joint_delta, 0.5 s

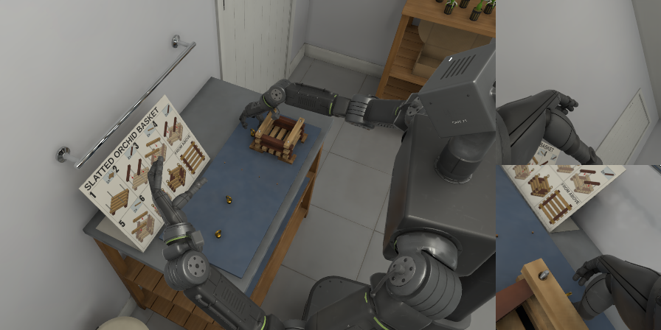R joints 28 38 -13 55 56 -49 -27, 585 -444 65, -1 0 -100, 99 14 -1, 36, tips 12 15 104, 20 64 106, 5 64 105, -8 34 55, -18 33 50. L joints 33 23 -6 100 104 -45 29, 567 116 510, -7 -99 15, -95 2 -30, 81, tips 13 10 103, 18 -89 104, 3 -89 105, -11 -90 102, -24 -88 86. Torso joints 804. Base. Camera 280 551 1195, 19 -57 -80, -95 -30 0

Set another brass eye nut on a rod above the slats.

R510465499413516560436488t500506500i500492500m500494500r500500500l500500500 B500500500
